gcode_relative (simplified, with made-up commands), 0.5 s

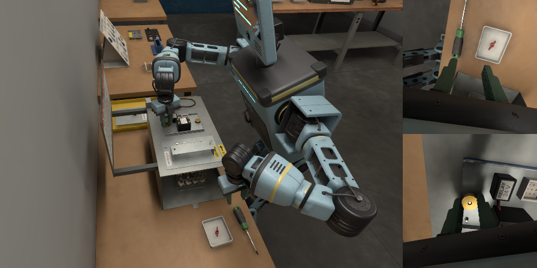R 478 -66 982, -1 1 -100, -94 -34 0, 23. L 312 350 955, -14 0 -99, 99 6 -14, 42. Base. Camera 618 822 1715, -24 -71 -66, -96 27 6

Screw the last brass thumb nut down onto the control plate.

T1 G91 G1 X0.6 Y0.7 Z-0.8 A0.2 B-0.1 C5.5 S38.2
